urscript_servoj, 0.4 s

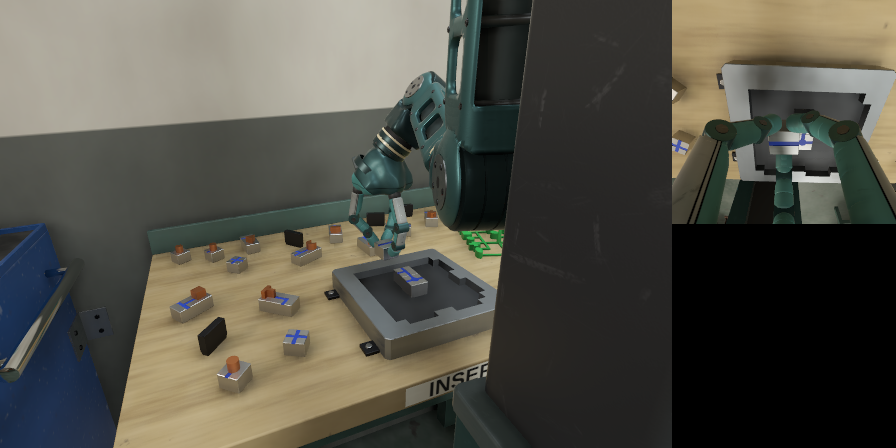R joints 17 -7 117 41 -101 108, 349 -6 101, 1 0 -100, -39 -92 -1, 24, tips 0 -12 151, 10 6 151, -33 19 152. Torso joints 842. Base. Camera -218 223 366, 90 -23 -36, -27 -96 -5
servoj([0.2897, -0.1220, 2.0468, 0.7138, -1.7648, 1.8799])
rq_move(214)
set_thumb([0.000, -0.012, 0.151])
set_index([0.010, 0.006, 0.151])
set_middle([-0.033, 0.019, 0.152])
set_torso([0.842])
set_base([0.000, 0.000, 0.0000])

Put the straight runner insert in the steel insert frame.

servoj([0.3011, -0.1734, 2.0526, 0.6932, -1.7120, 1.8825])
rq_move(240)
set_thumb([-0.001, -0.009, 0.149])
set_index([0.001, 0.008, 0.148])
set_middle([-0.019, 0.007, 0.146])
set_base([0.000, 0.000, -0.0002])
